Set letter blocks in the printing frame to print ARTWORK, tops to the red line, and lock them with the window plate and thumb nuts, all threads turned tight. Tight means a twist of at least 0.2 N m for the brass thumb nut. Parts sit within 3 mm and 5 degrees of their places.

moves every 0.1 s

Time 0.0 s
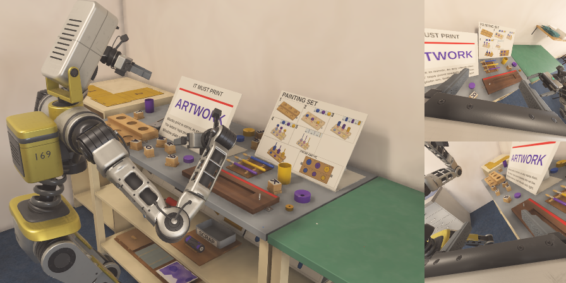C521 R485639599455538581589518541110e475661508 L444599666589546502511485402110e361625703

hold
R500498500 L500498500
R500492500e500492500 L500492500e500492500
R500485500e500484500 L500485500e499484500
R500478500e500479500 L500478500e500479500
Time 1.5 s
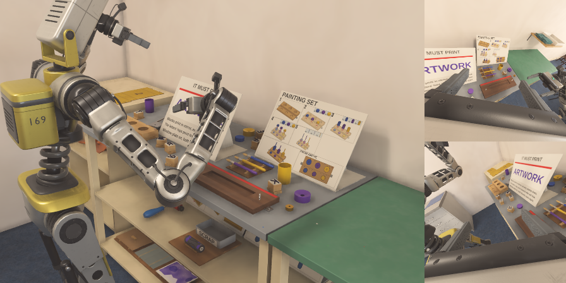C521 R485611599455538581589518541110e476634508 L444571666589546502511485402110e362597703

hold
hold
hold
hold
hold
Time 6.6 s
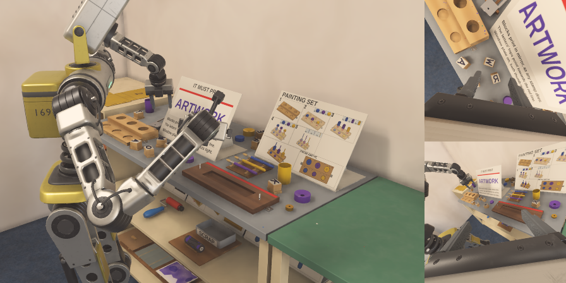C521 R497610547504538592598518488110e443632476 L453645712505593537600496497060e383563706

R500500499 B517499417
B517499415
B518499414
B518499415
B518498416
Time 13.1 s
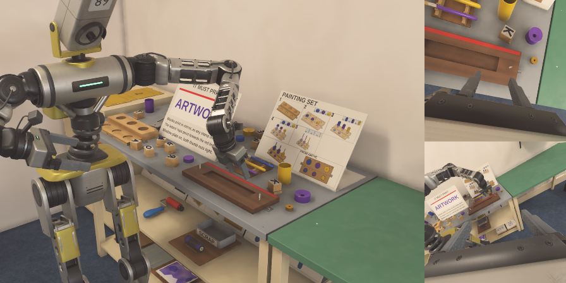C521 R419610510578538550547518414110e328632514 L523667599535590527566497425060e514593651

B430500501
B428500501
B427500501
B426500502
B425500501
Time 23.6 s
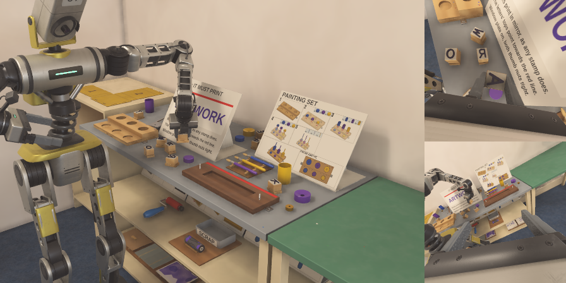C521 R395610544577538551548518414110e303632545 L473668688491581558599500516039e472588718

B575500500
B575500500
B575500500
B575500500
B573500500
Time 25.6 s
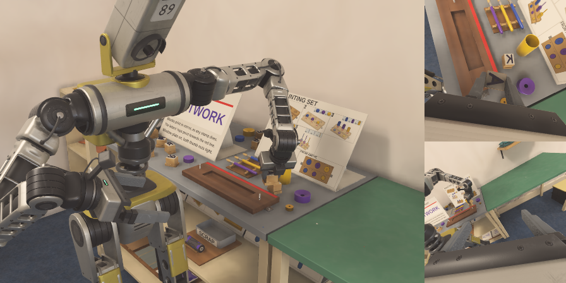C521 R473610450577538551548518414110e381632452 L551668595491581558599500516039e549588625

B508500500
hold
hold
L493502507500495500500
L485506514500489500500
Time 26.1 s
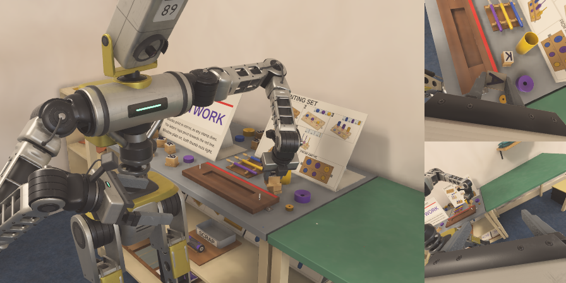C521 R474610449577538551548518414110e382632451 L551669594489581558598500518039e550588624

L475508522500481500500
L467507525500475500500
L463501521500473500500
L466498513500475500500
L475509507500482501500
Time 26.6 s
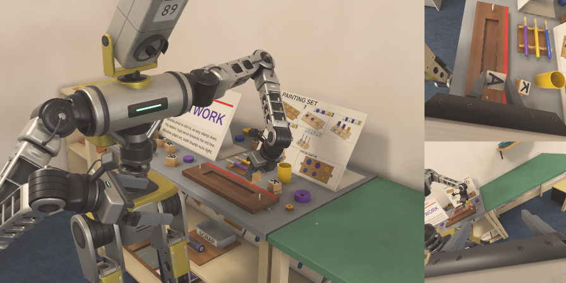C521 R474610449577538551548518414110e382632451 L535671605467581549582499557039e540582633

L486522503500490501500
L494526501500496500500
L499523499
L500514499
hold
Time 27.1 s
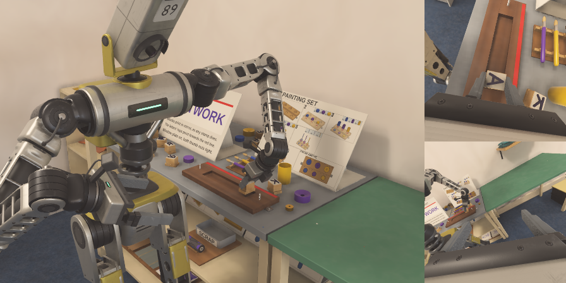C521 R474610449577538551548518414110e382632451 L531682605462581545577500564039e545585629

hold
hold
hold
hold
hold
L501500500498500502500
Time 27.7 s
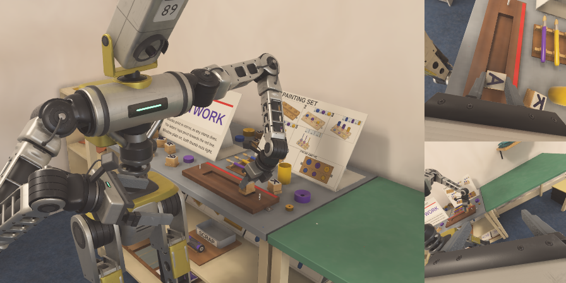C521 R474610449577538551548518414110e382632451 L531682605462581545577500564039e545584629

L502502500495499506500
L502503500494499507500
L501504500
L500503500
L501502501
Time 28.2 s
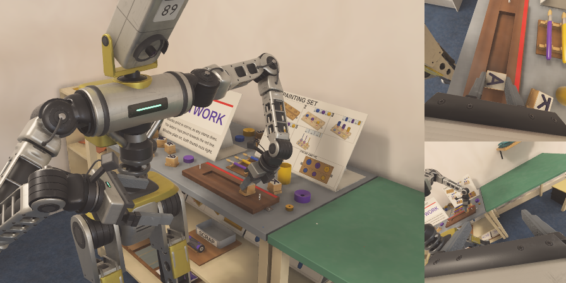C521 R474610449577538551548518414110e382632451 L531683605456581540576510564039e545584629

L501501501501500499500
L500502501503500497500
L499504500504500495500
L499505499504500496500
L499505499503500497500
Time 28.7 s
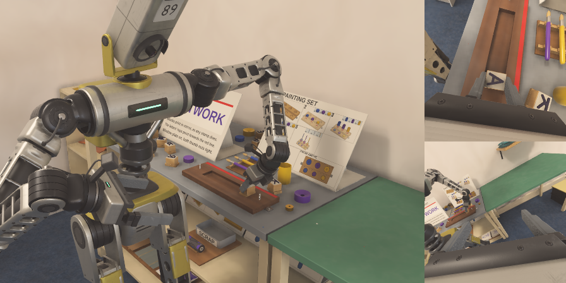C521 R474610449577538551548518414110e382632451 L531685605461581544576502565039e547586628

L500503499
L500501498
hold
hold
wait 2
L501500499500500500513
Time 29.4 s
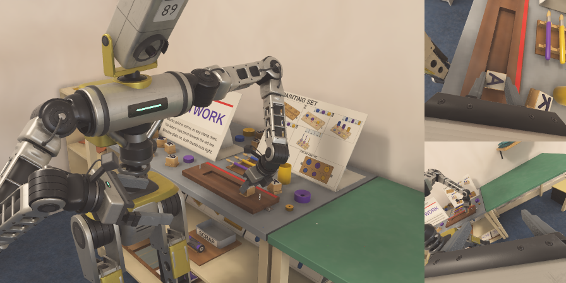C521 R474610449577538551548518414110e382632451 L531686605462581545576500565039e548586627

hold
L500500500
hold
hold
hold
L499492501
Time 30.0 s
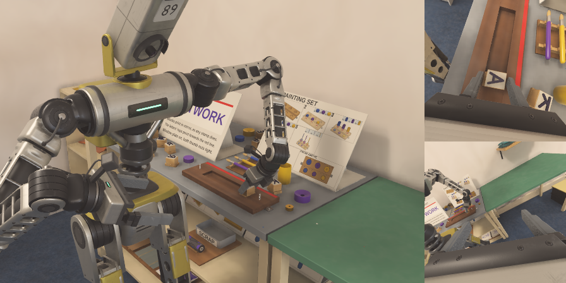C521 R474610449577538551548518414110e382632451 L532686605462581545576500565052e548586626

L499482502e488493513
L500470503500501500500e479489520
L502464506500502500508
L505469516500506500500
L509480528500510500500
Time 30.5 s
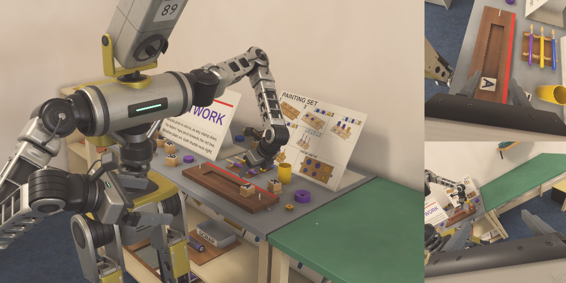C521 R474610449577538551548518414110e382632451 L533670610465581547580500560060e537580636

L511491540500514500500
L512499547501517500500
L511502547501518500500e480483508
L509502543501517500500e481485507
L506502533500513500500e484490505
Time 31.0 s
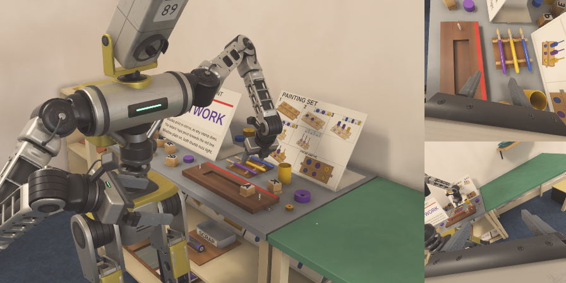C521 R474610449577538551548518414110e382632451 L538670633480580556594500534060e525571641

L503502522500509500500
L502501511
hold
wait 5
L500500499
hold
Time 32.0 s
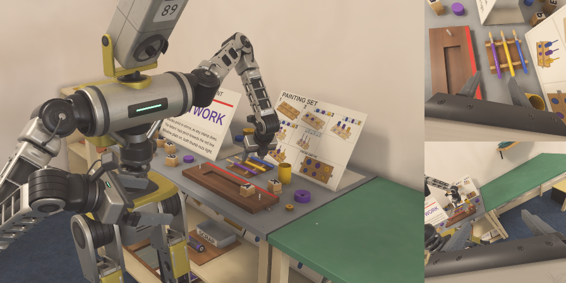C521 R474610449577538551548518414110e382632451 L539670637483581557596500529060e522569642

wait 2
L500500501
L501500503501501499500
L503500507503502498500e504495498
L505499511504502496500e505495496
L507499515505503495500e506493495
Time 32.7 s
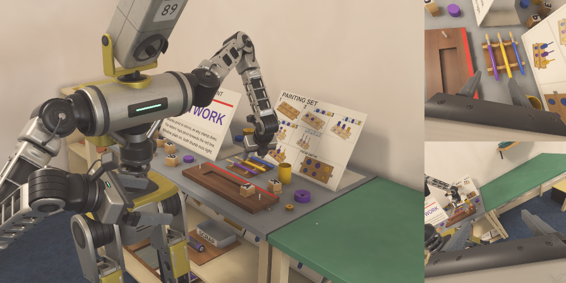C521 R474610449577538551548518414110e382632451 L540670640486579560596497527060e524568641

L509498518506505494500e510490492
L510498520506507494500e512489490
L510498521506508493500e512489490
L511498522506509493500e514490488
L510498521505511494500e516490486
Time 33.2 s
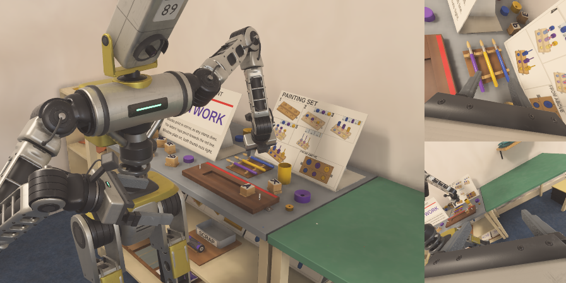C521 R474610449577538551548518414110e382632451 L545669650504572569598483513060e530562636

L509499519504512496500e516492486
L506500517502512498500e517493485
L503501515501512499500e517495485
L499503513500512501500e517497485
L495504511498511504500e517500484
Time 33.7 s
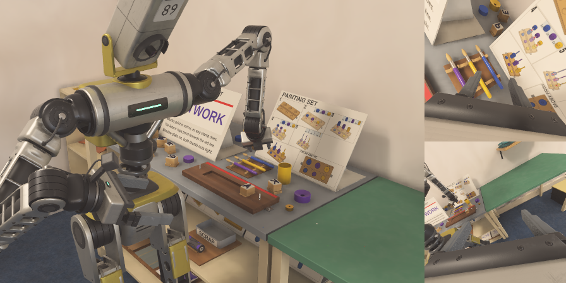C521 R474610449577538551548518414110e382632451 L548670659522570568597479490060e539560628

L490505510497510506500e515501486
L487505509497509507500e514503488
L484505508497507508500e513504489
L483504508497505508500e511504490
L482503507497504508500e509505491
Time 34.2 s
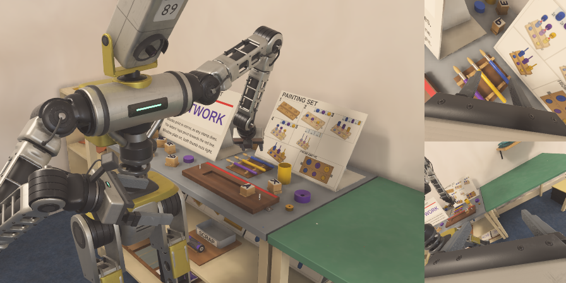C521 R474610449577538551548518414110e382632451 L541672664522576561597491476060e546561621

L483502506498503507500e508504493
L485501505498502506500e506504495
L489500504499502505500e505502496
L493500502e504501497
L498500501500500501500e501500499
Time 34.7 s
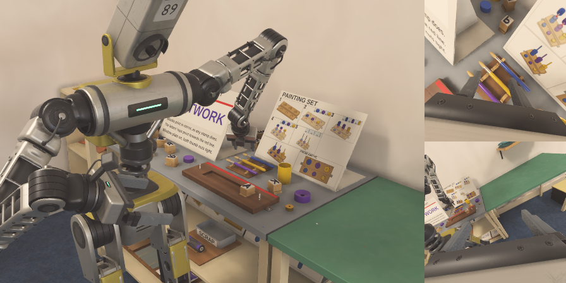C521 R474610449577538551548518414110e382632451 L534673666517580558596500472060e549563619

hold
hold
hold
L494500505
L486499511500501500500
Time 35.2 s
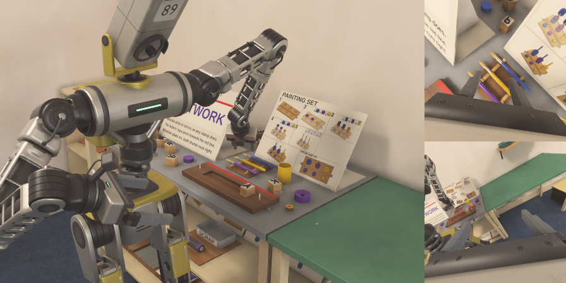C521 R474610449577538551548518414110e382632451 L533673667516580558596500473060e549563619

L475499518500502500500
L466500522501502500500
L460501522501502500500
L458500520501503500500
L455499517501503499500
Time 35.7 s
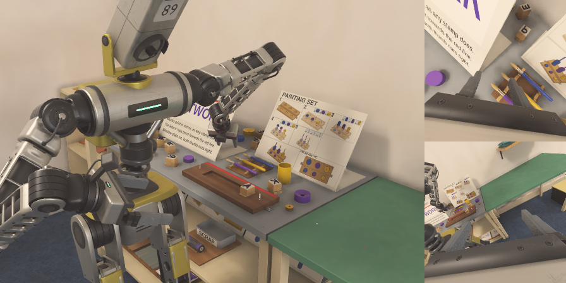C521 R474610449577538551548518414110e382632451 L517673677518579558595500469060e549577624

L453500514502502499500
L451500510502502500500e488552511
L450500506501503500500e479549514
L447499502502502500500e472545516
L448500496501502499500
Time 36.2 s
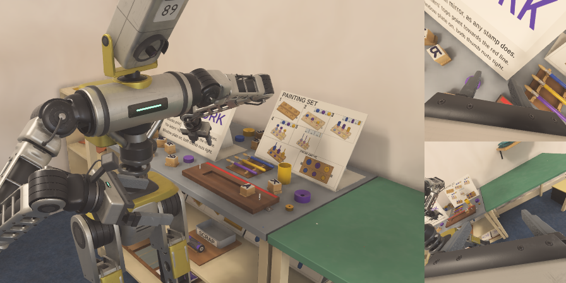C521 R474610449577538551548518414110e382632451 L489673682522578558593500464060e541603631

L449500492501503500500
L450501489501503500500
L456506487
L464511487501501500500
L478516490501501500500
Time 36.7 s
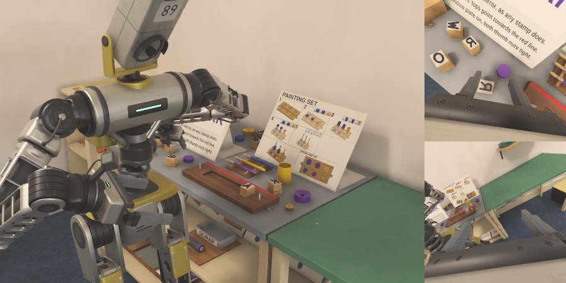C521 R474610449577538551548518414110e382632451 L464675676525577559592500461060e521621636

L490516495
L497510498
hold
L500501500
hold
hold
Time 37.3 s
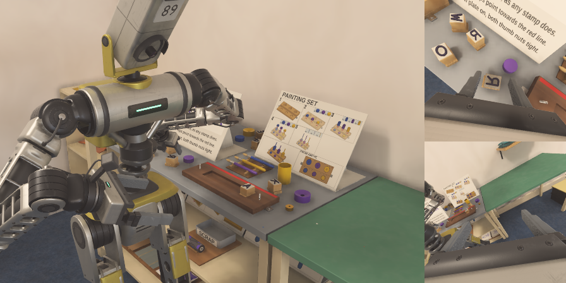C521 R474610449577538551548518414110e382632451 L462680675525577559592500460060e518624635

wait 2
L500501500
L500503501
L499505502501499500500
L499506502
L500506501
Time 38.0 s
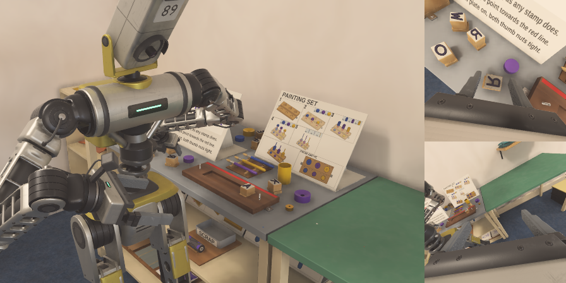C521 R474610449577538551548518414110e382632451 L461681676525576560592500461060e518624635

L500505500
L500505500
L500506500
L500506500
L500506500e498505497
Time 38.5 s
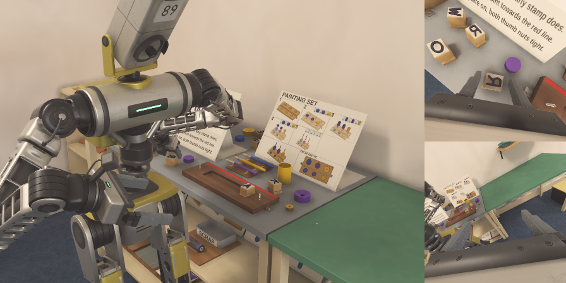C521 R474610449577538551548518414110e382632451 L462684676525576560592500461060e517625635

L500506500
L500506500
L500505500
L500506500
L500505500
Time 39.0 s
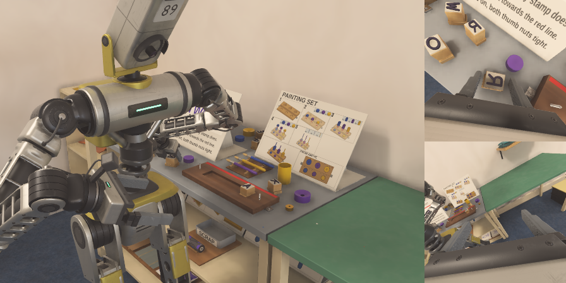C521 R474610449577538551548518414110e382632451 L462688676525576560592500461060e517627634

L500503500
hold
hold
L500500500500500500460
L500500500500500500460
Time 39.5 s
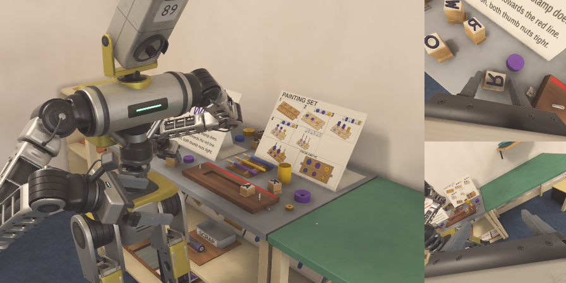C521 R474610449577538551548518414110e382632451 L462688676525576560592500461042e517627633

L500500500500500500460
L500500500500500500490
L500500500500500500490
L500500500500500500490
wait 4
L500489500
L500478500
L503466502500499500500
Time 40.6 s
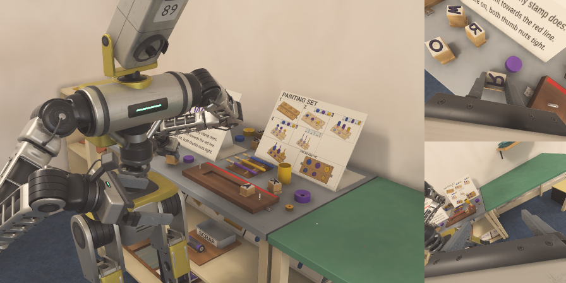C521 R474610449577538551548518414110e382632451 L462684676525576560592501461039e518625634

L509462502500497499500
L523471503500493500500
L535485503500489500500
L542496498500486500500
L542501491499484500500
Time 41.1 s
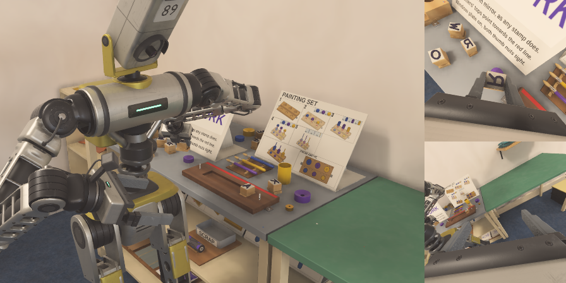C521 R474610449577538551548518414110e382632451 L475672676515576563597500476039e535609633

L539503484499483500500
L536503478500483500500
L532502476500484500500
L530501477500485500500
L530499480500485500500
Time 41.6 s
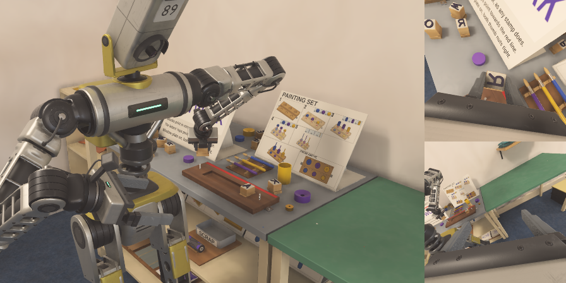C521 R474610449577538551548518414110e382632451 L494673666496576565600500506039e550584624

L531497483499486500500
L532495482499487500500
L532495478500487500500e500464486
L531495472500487499500e500470485
L528495468500487499500
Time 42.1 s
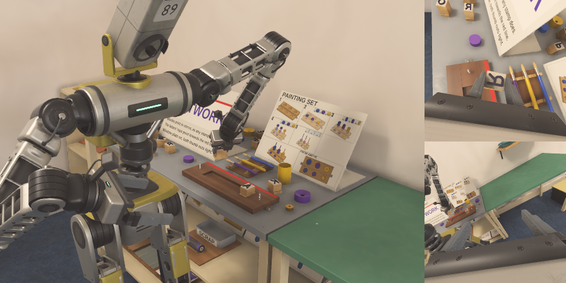C521 R474610449577538551548518414110e382632451 L511671654480577561595500531039e552563616

L524495463500487500500
L522495458500486500500
L518495454500486500500
L514495451500487500500
L509498449500487500500
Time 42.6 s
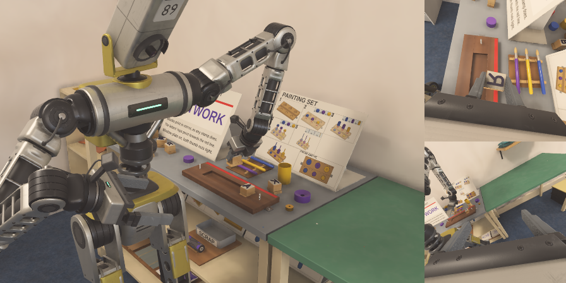C521 R474610449577538551548518414110e382632451 L522668631467577555585500553039e553555607

L506503451500488501500
L503517463499491501500
L501529477499494500500
L499532490
L500526497
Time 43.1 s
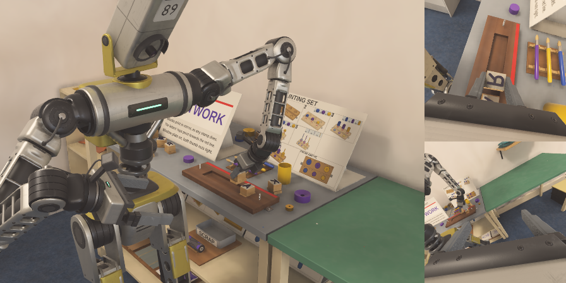C521 R474610449577538551548518414110e382632451 L524678614458577549577501564039e555569614

L500515500
hold
hold
hold
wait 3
L501500499500500501500
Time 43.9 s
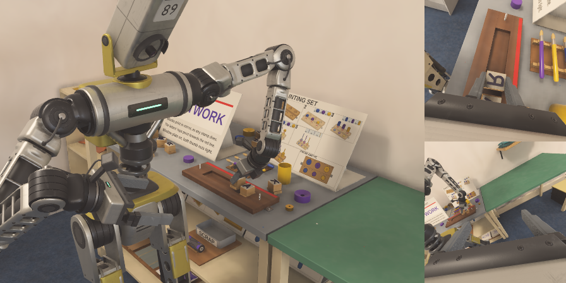C521 R474610449577538551548518414110e382632451 L524681614459577549577500564039e555573615

L502501497499500502500
L504502496498500503500
L504502497497500504500
L504502497497500504500
L503503498498500503500
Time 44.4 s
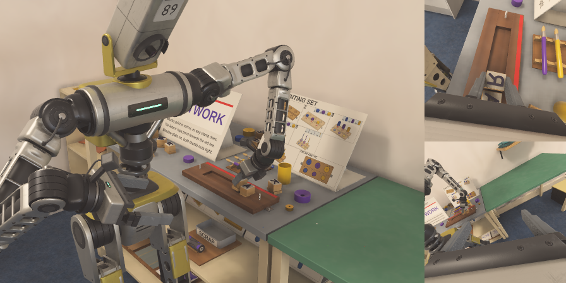C521 R474610449577538551548518414110e382632451 L525682612455576546577506564039e555574616

L501504499499500502500
L501503500
L501502501
L501501501501500499500
L499502500503500496500
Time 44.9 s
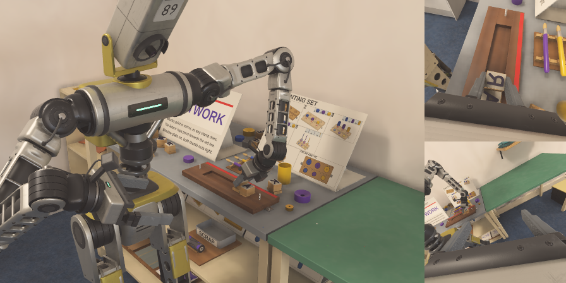C521 R474610449577538551548518414110e382632451 L526684612453576545576508564039e555576617

L499504499504500495500
L499505499504500496500
L500505499503500497500
L501503498
hold
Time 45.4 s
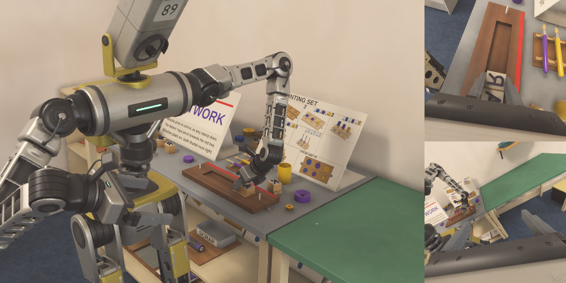C521 R474610449577538551548518414110e382632451 L526686612458576550577500564039e554581618

hold
L500501499
hold
hold
L500500500
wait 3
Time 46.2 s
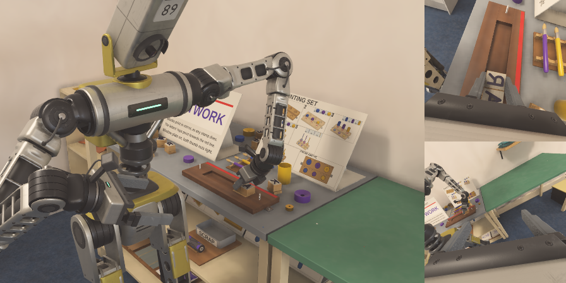C521 R474610449577538551548518414110e382632451 L526686612459576550577500564039e554581618

L500500500500500500513
hold
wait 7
L500500501
hold
hold
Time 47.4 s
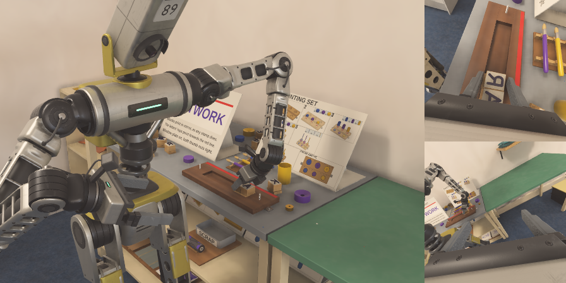C521 R474610449577538551548518414110e382632451 L526686612459576550577500564052e554580618

L500499500
L500491499
L500482498
L501470501500501500500
L501463506500501500508
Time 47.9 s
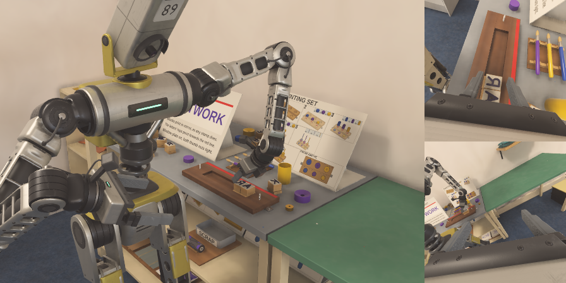C521 R474610449577538551548518414110e382632451 L526678612459576550577500564052e555571615

L502467518500503500500
L503476530500504500500
L503486540500506501500
L501493544500507500500
L500496537500506500500
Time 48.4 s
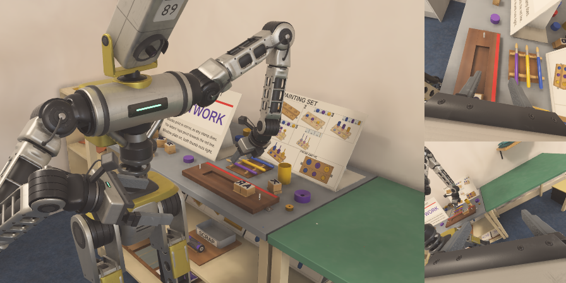C521 R474610449577538551548518414110e382632451 L527667630464576554583500556060e552554608

L499497526501504500500
L499499513
L499500504500501500500
hold
hold
hold
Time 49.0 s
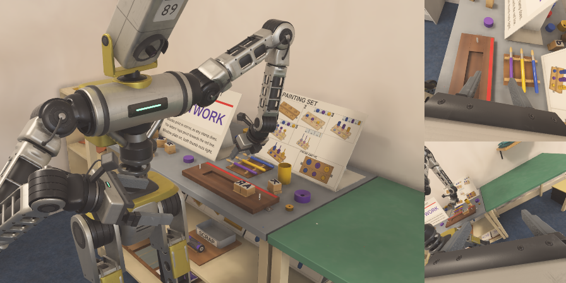C521 R474610449577538551548518414110e382632451 L527666635466576555585500553060e552553607

B497500500
B492500500
B485500500
B479500500
B473500500
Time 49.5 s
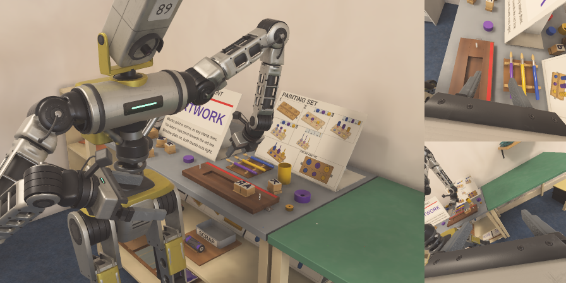C521 R471610453577538551548518414110e379632455 L523666639466576555585500553060e548553611

B468500500
B463500500
B458500500
B453500500
B448500501
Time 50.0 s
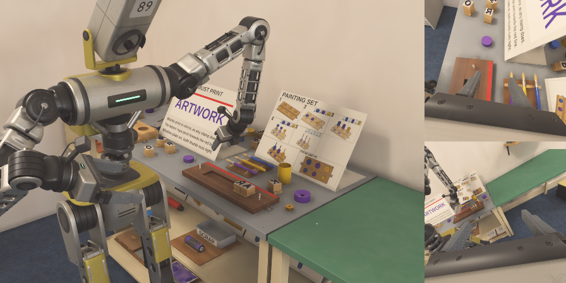C521 R455610471577538551548518414110e365632471 L508666657465576555585500553060e535553627

B444500501
B440500500
B436500500
B433500500
B431500500
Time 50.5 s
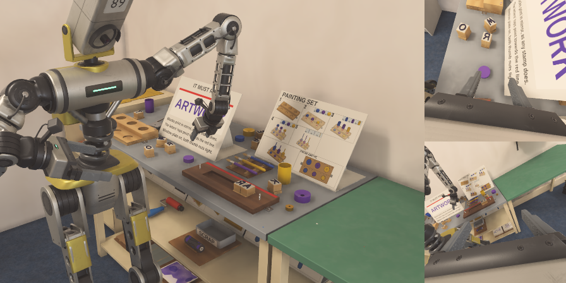C521 R434610497577538552549518414110e345632496 L486666683465576555584500554060e514553652

B429500500
B427500501
B426500501
B426500500
B426500500
